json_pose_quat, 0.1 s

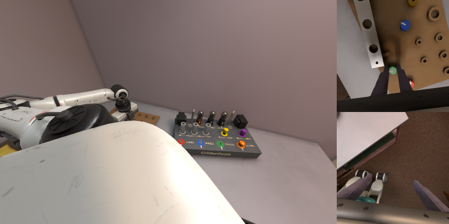R 330 -260 1092, 0 0 -100, 0 -100 0, 128. L 124 564 824, 0 0 -100, 87 50 0, 23. Base. Head 62 40. Camera 110 75 1337, 36 68 -64, 88 -47 0
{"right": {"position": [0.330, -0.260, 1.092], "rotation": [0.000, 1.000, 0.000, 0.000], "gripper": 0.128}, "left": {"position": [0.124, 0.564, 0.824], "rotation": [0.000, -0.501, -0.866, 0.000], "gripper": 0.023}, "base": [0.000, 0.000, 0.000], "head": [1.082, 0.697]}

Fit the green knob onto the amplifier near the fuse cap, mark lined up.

{"left": {"position": [0.124, 0.564, 0.827], "gripper": 0.000}}
